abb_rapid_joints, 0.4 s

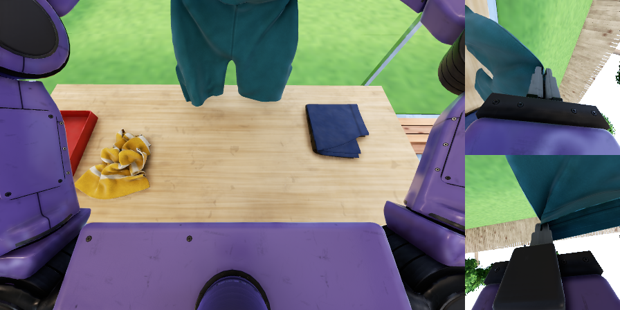R joints 127 19 51 57 -63 -54 -127, 781 -192 502, 79 -1 -62, 1 100 0, 2. L joints 135 -1 16 52 -18 -40 -58, 787 159 502, 78 -1 -62, 62 -2 78, 7. Torso joints 838. Base. Head 0 64. Camera 113 0 733, 44 0 -90, 0 -100 0
T_ROB_R: MoveAbsJ [126.7,18.7,51.1,56.7,-63.5,-54.0,-126.9], vmax, fine, tool0;
T_ROB_R: g_MoveTo 2.0;
T_ROB_L: MoveAbsJ [134.7,-0.9,16.4,51.7,-18.1,-40.1,-57.7], vmax, fine, tool0;
T_ROB_L: g_MoveTo 7.4;
Set_torso [838.2];
Set_base [0.0,0.0,0.0];
Set_head [0.0,64.2];

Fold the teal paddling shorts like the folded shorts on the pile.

T_ROB_R: MoveAbsJ [126.9,18.7,50.9,56.9,-63.6,-54.1,-126.5], vmax, fine, tool0;
T_ROB_R: g_MoveTo 0.0;
T_ROB_L: MoveAbsJ [135.0,-0.7,16.3,52.2,-18.1,-39.8,-57.6], vmax, fine, tool0;
T_ROB_L: g_MoveTo 6.4;
Set_head [0.0,64.1];
